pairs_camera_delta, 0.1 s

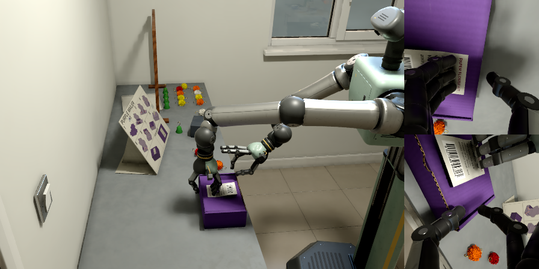R 139 142 1504, -78 62 11, -63 -74 -23, 17, tips 0 -18 145, 23 102 130, 0 17 146, -23 102 129. L 12 212 1433, 0 87 49, -99 6 -10, 44, tips 0 31 145, 23 -30 147, 0 -31 147, -23 -30 146. Base. Camera 981, 1 -87 -49

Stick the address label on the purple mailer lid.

R: position x=-18 y=-12 z=+30 rotation rx=-7.9 ry=-0.5 rz=-4.5 grip=-1 thumb thumb_x=+0 thumb_y=+0 thumb_z=+0 index index_x=+0 index_y=+1 index_z=-1 middle middle_x=+0 middle_y=+0 middle_z=+0 ring ring_x=+0 ring_y=+1 ring_z=+0 | L: position x=-1 y=+11 z=+8 rotation rx=-0.4 ry=-0.1 rz=+1.0 grip=-1 thumb thumb_x=+0 thumb_y=-1 thumb_z=+0 index index_x=+0 index_y=-1 index_z=+0 middle middle_x=+0 middle_y=+1 middle_z=+1 ring ring_x=+0 ring_y=-6 ring_z=+2 | base forward=+0 left=+0 turn_left=+0.0
